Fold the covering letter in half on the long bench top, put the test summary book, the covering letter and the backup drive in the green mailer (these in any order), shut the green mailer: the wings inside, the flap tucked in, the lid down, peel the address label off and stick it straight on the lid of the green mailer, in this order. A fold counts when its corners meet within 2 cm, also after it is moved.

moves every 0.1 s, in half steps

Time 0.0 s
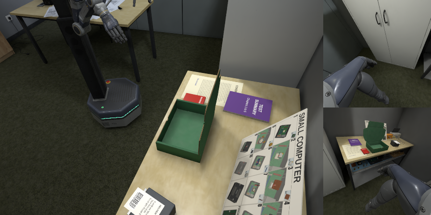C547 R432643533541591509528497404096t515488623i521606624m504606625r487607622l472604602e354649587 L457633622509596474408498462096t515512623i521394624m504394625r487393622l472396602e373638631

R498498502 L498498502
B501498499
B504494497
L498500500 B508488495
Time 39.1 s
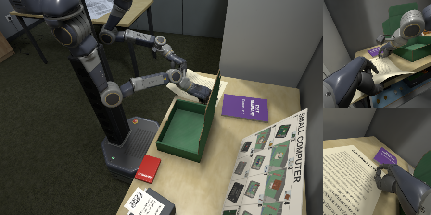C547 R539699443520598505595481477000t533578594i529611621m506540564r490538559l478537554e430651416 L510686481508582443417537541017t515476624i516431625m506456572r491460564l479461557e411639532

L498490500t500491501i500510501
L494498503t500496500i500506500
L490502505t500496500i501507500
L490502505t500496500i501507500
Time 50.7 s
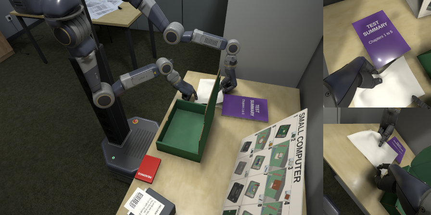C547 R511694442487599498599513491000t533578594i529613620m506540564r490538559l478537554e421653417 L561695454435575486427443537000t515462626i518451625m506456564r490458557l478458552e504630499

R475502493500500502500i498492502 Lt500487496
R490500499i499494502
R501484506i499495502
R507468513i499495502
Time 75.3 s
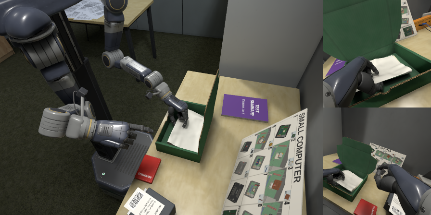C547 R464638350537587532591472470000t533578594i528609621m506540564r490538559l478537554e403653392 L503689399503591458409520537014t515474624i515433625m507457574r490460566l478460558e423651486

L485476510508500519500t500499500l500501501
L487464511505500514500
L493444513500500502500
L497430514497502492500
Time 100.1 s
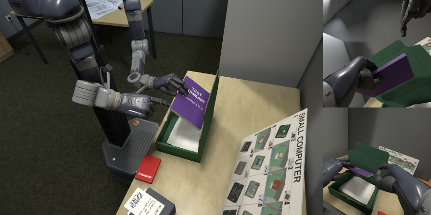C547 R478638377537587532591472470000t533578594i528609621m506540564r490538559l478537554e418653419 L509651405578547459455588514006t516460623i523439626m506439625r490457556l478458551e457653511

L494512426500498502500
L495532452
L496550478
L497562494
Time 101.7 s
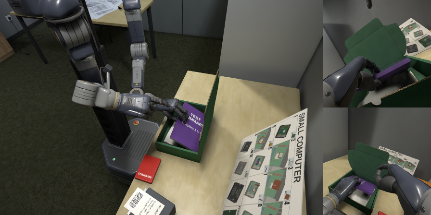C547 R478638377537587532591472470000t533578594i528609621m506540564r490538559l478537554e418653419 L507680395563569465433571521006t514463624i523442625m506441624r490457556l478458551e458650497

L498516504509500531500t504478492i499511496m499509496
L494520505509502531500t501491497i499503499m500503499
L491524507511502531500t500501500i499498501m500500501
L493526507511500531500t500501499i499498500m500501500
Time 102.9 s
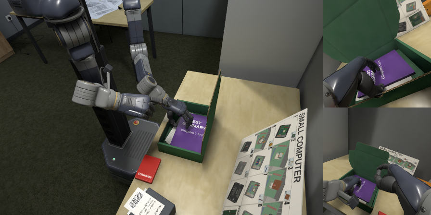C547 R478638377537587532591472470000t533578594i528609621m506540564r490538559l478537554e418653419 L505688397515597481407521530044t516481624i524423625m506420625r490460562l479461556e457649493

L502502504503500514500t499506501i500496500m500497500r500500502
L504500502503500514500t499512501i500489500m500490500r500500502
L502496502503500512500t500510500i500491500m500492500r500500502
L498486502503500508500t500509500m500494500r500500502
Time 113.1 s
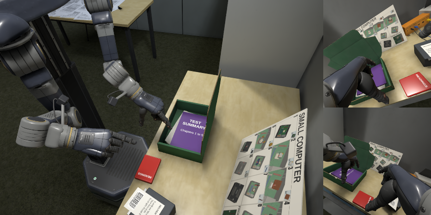C547 R452638344537587533592472472071t515488623i515606624m506544575r490540566l479539559e390653385 L480655372506599484405510529071t515512623i515395624m506457574r490460566l479461560e429647453

R504518504502500504500i500499500 L512490519492498501500t500490501i500512502
R513542507505502506500 L530482539484496504500t500484501i500518502
R523562510505502510500 L546476560477494506500t500485501i500517501
R527574511505504512500 L557470570472494505500t500488500i500512500
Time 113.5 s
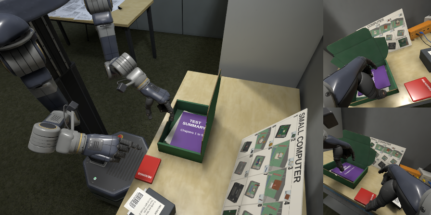C547 R455648345532588536593478470071t515488623i515604624m506544575r490540566l479539559e387653388 L487651380503596471404511524047t515497624i516413625m506457574r490460566l479461560e430649459

R529582509507504513500 L562466574470494505500t500487500i500512500
R529586509507504513500 L562466574469492507500t500495500i500504500
R531586509507504513500 L562466576469492507500t501486499i501513499m500500498r500500498l500499498
R529586509507504511500 L562466576468492505500t500497500i500502500m499500500r500500501l500499500
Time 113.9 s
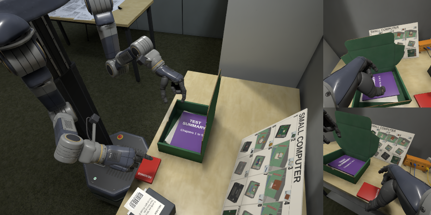C547 R462667347524588541594490467071t515488623i515605624m506544575r490540566l479539560e384653391 L501643396501587450402511516029t516484624i516424625m506457573r490460565l479461559e430651467

R529582509507504511500 L562466576468492505500t499497500r500500501
R527576509507504511500 L562466574469492507500t499501500m500500501r500500501l500500501
R521562508505502510500 L562468574469492507500i499499500
R515544505503502508500 L562468574468492505500
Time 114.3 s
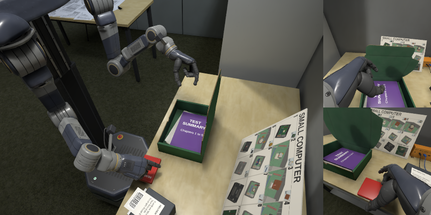C547 R467682348518587545594498465071t515488623i515605624m506544575r490540566l479539560e384653390 L513637409500574433401509509029t515484624i515423625m506457574r490460566l479460560e432652470

R506522503 L564468572468492505500
L565468570469492507500
L571472561469492507500e547486465
L578476550471492507500e554480462
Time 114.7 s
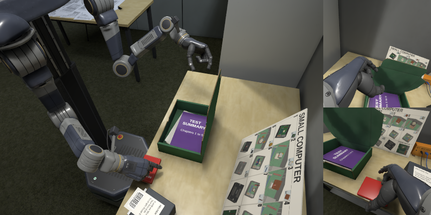C547 R467685349517588545593500464071t515488623i515605624m506544575r490540566l479539560e384653390 L530629424502554416400504501029t515484624i515423625m506457574r490460566l478460560e439650466

L584480534472494505500
L583484524474494505500
L568488517478494504500
R498498500 L548490513486494503500
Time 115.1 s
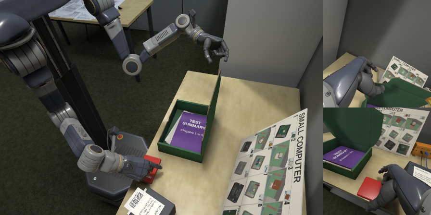C547 R468685349517588545593500464071t515488623i515605624m506544575r490540566l479539560e384653390 L546625428503540408400501497029t515484624i515423625m506457574r490460566l478460560e452645460

L523494508492496501500
hold
hold
hold
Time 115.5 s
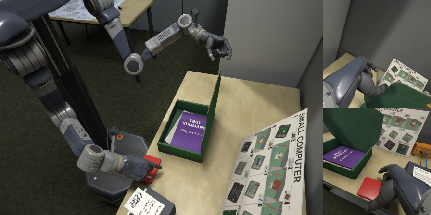C547 R467685348517588545593500464071t515488623i515605624m506544575r490540566l479539560e384653390 L549625429504537407400500495029t515484624i515423625m506457574r490460566l478460560e454644459

hold
hold
L498500498
hold
hold
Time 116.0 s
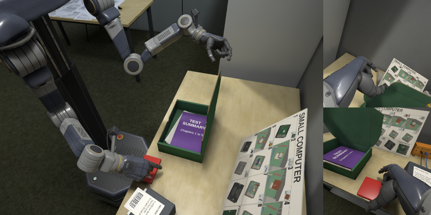C547 R468685348517588545593500464071t515488623i515605624m506544575r490540566l479539560e384653390 L549625429504537407400500495029t515484624i515423625m506457574r490460566l478460560e454644459

hold
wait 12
R498516500
R496532500500502500500
R496536502
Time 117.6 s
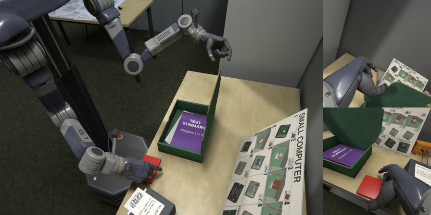C547 R467689348517588545593500464071t515488623i515605624m506544575r490540566l479539560e383653391 L549625429504537407400500495029t515484624i515423625m506457574r490460566l478460560e454644459

R498532504
R498528504
R498524500
R498514500
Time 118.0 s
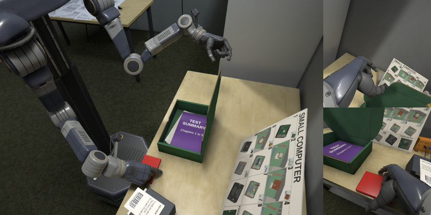C547 R467695349517588545593500464071t515488623i515605624m506544575r490540566l479539560e383653391 L549625429504537407400500495029t515484624i515423625m506457574r490460566l478460560e454644459

R498504500500500500500
hold
Rt500510502i500491502
Rt500518502i500482502
hold
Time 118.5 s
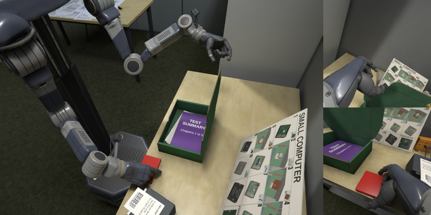C547 R467695349517588545593500464059t515496624i516598625m506544575r490540566l479539560e383653391 L549625429504537407400500495029t515484624i515423625m506457574r490460566l478460560e454644459

Rt500512500i500488500
Rt500501500i500496500m500500499
Rt500508501i500489501m500500497r500500498l500500498
Rt500516501i500481501r500500497l501500497
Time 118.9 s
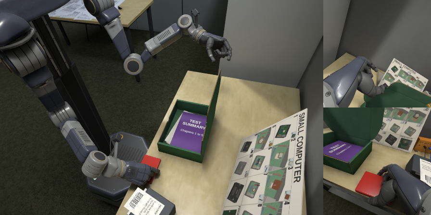C547 R467695349518588545593500464048t515504625i516591625m506544573r490540565l478539559e383653391 L549625429504537407400500495029t515484624i515423625m506457574r490460566l478460560e454644459

Rt501518500i500480500m500500497
Rt501519499i501478499m500500497r500500497l501501497
Rm500500497r500500497
R498498502m500500497l500500498
R498476502m500500497r500500497l500500498
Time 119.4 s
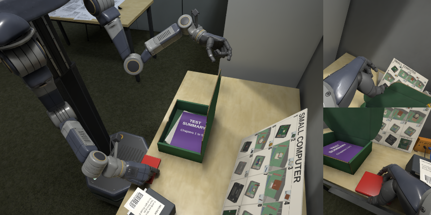C547 R467695349518588545593500464046t515505625i516590626m506544569r490540561l479540555e383653391 L549625429504537407400500495029t515484624i515423625m506457574r490460566l478460560e454644459

R498448502
R500426500i500480499m500500497r500501497l500501498
R498422500
R498448500i501480499m500500497l500501498
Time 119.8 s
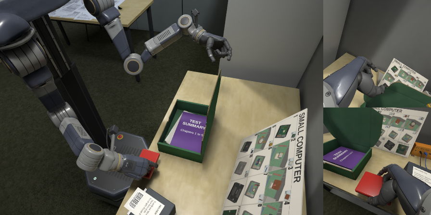C547 R467682349517588545593500464047t515505625i515589626m506544565r490541558l479540553e384653390 L549625429504537407400500495029t515484624i515423625m506457574r490460566l478460560e454644459

Rm500501498r500501498
hold
hold
R507466509r499502499l500501499
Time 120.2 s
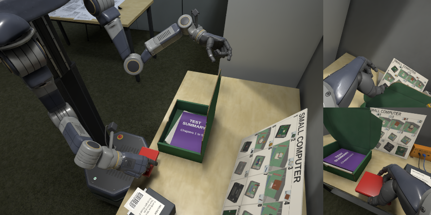C547 R467679349517588545593500464047t515505625i515589626m506545563r490542556l478541551e384653390 L549625429504537407400500495029t515484624i515423625m506457574r490460566l478460560e454644459

R518436520
R540438540
R560456558
R571476569
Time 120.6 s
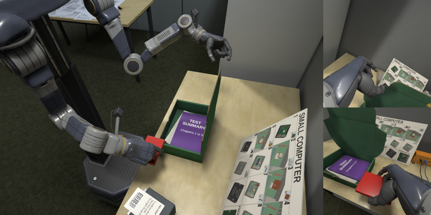C547 R474669355517588545593500464047t515505625i515589626m506545563r490543555l478542550e387653387 L549625429504537407400500495029t515484624i515423625m506457574r490460566l478460560e454644459

R576492575
R578498576
R578498576
R576498577
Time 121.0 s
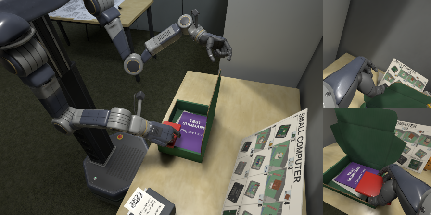C547 R493667373517588545593501464047t515505625i515589626m506545563r490543555l478542550e392653383 L549625429504537407400500495029t515484624i515423625m506457574r490460566l478460560e454644459

R576500575
R576504573
R569514567
R549538549
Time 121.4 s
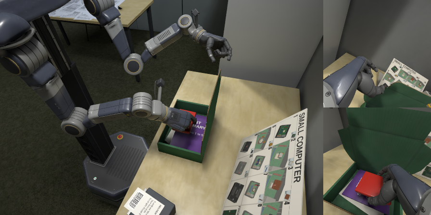C547 R508668387517588545593501464047t515505625i515589626m506545563r490543555l478542550e403651380 L549625429504537407400500495029t515484624i515423625m506457574r490460566l478460560e454644459

R527560527
R509570509
R500568500
R496552498
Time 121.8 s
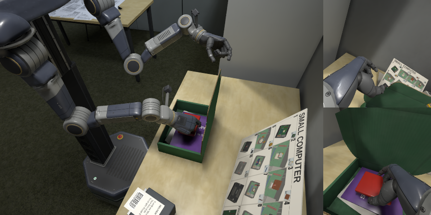C547 R514683392517588545593501464047t515505625i515589626m506545563r490543555l478542550e403651380 L549625429504537407400500495029t515484624i515423625m506457574r490460566l478460560e453644459

R496536498
R498528498
R498524498t501515500i501485500
R498514500t500505500i500495500
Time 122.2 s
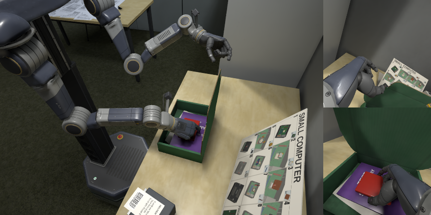C547 R514691392517588545593500464047t515505625i515589626m506545563r490543555l478542550e402652381 L549625429504537407400500495029t515484624i515423625m506457574r490460566l478460560e453644459

Rt500499500i500501500
R496502500t500498500i500502500
Rt499497500i500503500
Rt499496500i500504500
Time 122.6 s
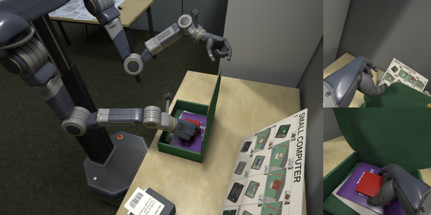C547 R514691392517588545593501464051t516502625i515592625m506545563r490543555l478542550e402652381 L549625429504537407400500495029t515484624i515423625m506457574r490460566l478460560e454644459

Rt499490500i500509500m500499505r500498504l501498504
Rt499488499i500507500m500498507l501497504
Rt498489498m500498508r500498507l500499504
Rm500500506l500499502
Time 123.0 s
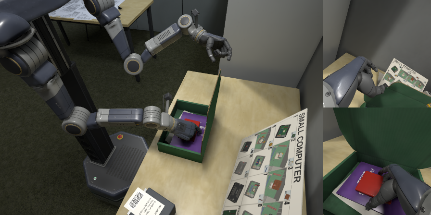C547 R514691392517588545593501464066t515491624i515600625m506543570r490541560l478540554e402652381 L549625429504537407400500495029t515484624i515423625m506457574r490460566l478460560e454644459

Rt500501500i500499500m500501504r500499506l501499505
Rt500508502i500494501r500499503l501499504
R500494500t500516504i500486503m500500498r500500499l501500501
R500474500t500517503i500486503m500500497l501501497
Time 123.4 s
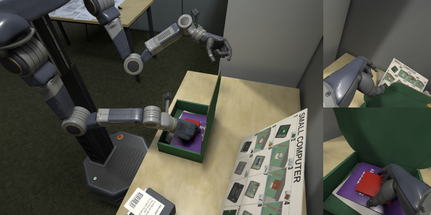C547 R514690392517588545593501464053t515499626i515592627m506544572r490540564l479539558e402652381 L549625429504537407400500495029t515484624i515423625m506457574r490460566l478460560e454644459

R498452500t500509501i500494501m500500497r500500497
R492438503t500492498i500510497m500500503r500500503l500500503
R484432506t500493499i500508499m500500502r500500503l500500503
R471424513t500489498i500513497m500500503r500500502l500500502
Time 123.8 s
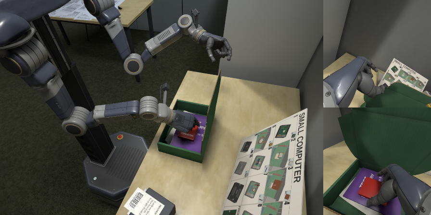C547 R512679392517588545593500464055t515498626i515593627m506543573r490540565l479539559e402652381 L549625429504537407400500495029t515484624i515423625m506457574r490460566l478460560e454644459

R461420514502500500500t500500499i500505498r500500501l500500501
R466434498506502497500t500508499i500494499
R475448476510506495500i500489500
R478444460515510490500t500510500i500489500
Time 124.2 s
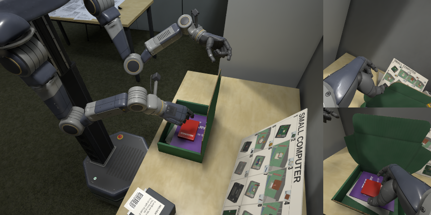C547 R505663391522585549592499460047t515504625i515589626m506543574r490540566l478539559e399652381 L549625429504537407400500495029t515484624i515423625m506457574r490460566l478460560e454644459

R473434451521514488500t500510500i500490500
R472428443523516486500t500511500i500490500
R476426440522516484500t500501500i500499500
R483430435522514484500t501508499i501492499m500500498r500500498l501500499
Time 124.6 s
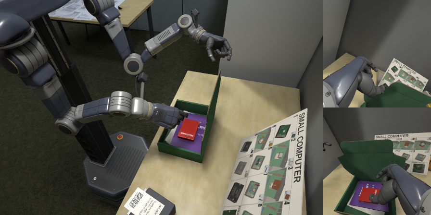C547 R501647379537572558586497449035t515512625i515581626m506543574r490540566l478539559e395653382 L549625429504537407400500495029t515484624i515423625m506457574r490460566l478460560e454644459

R495434430523516486500t500502500i500497500m500500501r500500501l501500500
R508440425523516486500m500500501r500500501
R518448422523516486500t500503500i500496500m500500501r500500501
R528458421523516486500t500501500i500501500
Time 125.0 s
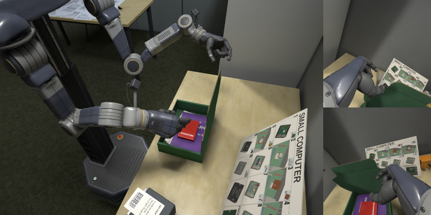C547 R504634362552557564579497439027t515517624i515575626m506543574r490540566l479539559e400652379 L549625429504537407400500495029t515484624i515423625m506457574r490460566l478460560e454644459

R536464420523516486500i500501500
R538466424521514486500t500499500
R537468428517514486500
R528474443513512489500
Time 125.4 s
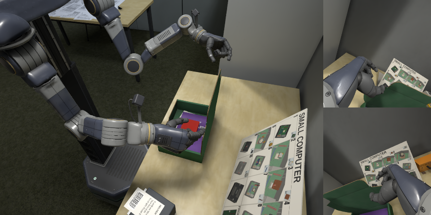C547 R513627346563542565572499431029t515517624i515577626m506543574r490540566l479539559e409649373 L549625429504537407400500495029t515484624i515423625m506457574r490460566l478460560e454644459

R520482460511508493500
R510490479
R501496494502502498500
hold
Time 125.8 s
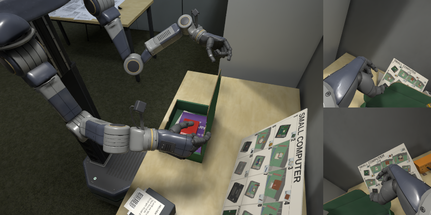C547 R515625341566537565570500429029t515516624i515577626m506543574r490540566l479539559e412647371 L549625429504537407400500495029t515484624i515423625m506457574r490460566l478460560e453644459

hold
hold
hold
R508502523t500504500i500496500 L492502477t500497500i500503500
R521504546t501508499i501492499m500500498r500500498l500500498 L487504451t501493499i501507499m500500498r500500498l500500499
